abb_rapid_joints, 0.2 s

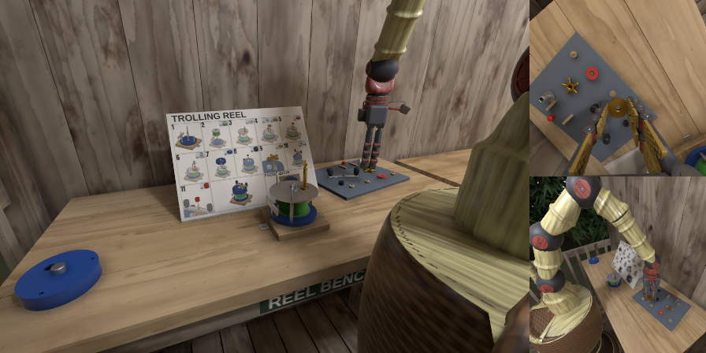R joints 36 19 24 104 0 31 -79, 456 -303 98, 1 0 -100, -69 72 -1, 38. Torso joints 271. Camera 9 408 361, 77 -52 -38, -56 -83 -1
MoveAbsJ [35.6,19.4,24.1,104.3,0.3,31.2,-79.5], vmax, fine, tool0;
g_MoveTo 37.8;
Set_torso [270.7];

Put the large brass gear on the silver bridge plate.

MoveAbsJ [32.5,13.9,23.3,108.1,1.1,34.2,-80.5], vmax, fine, tool0;
g_MoveTo 27.2;
